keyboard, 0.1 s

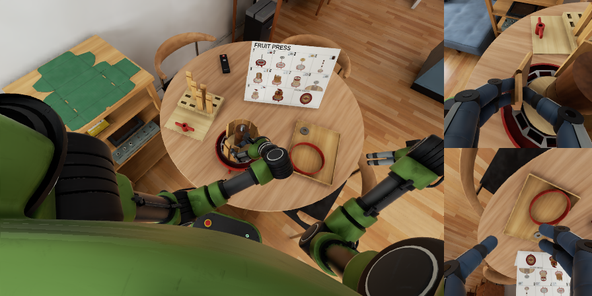R 552 619 251, -3 95 32, -100 0 -9, 55, tips 0 -36 145, 12 36 147, -12 35 147. L 57 713 327, -65 71 26, 44 8 90, 5, tips 0 10 144, 12 -10 145, -12 -13 146. Base. Camera 1619, 0 90 43, 100 0 0

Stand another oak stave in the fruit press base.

L> f1 x5
